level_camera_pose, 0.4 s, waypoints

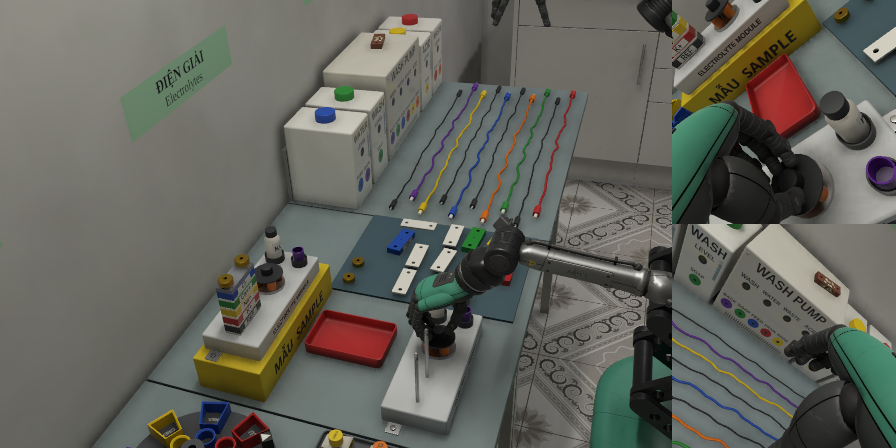R 389 590 1679, 0 100 0, -94 0 35, 96, tips 15 -12 123, 21 106 124, 4 106 125, -13 107 122, -28 104 102. L 105 847 926, 0 100 1, 93 1 -37, 18, tips 14 -30 124, 21 -63 125, 4 -63 125, -12 -58 122, -28 -60 109. Base. Camera 929, -5 56 83, 100 8 0
R597647670500600500406500535096t500500500i500500500m500500500r500500500l500500500 L526712481500600501593501463018t500500500i500500500m500500500r500500500l500500500 B500500500

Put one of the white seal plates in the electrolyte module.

L526702494500600502593501462034t500507500i500491500m500492500r500487500l500486500
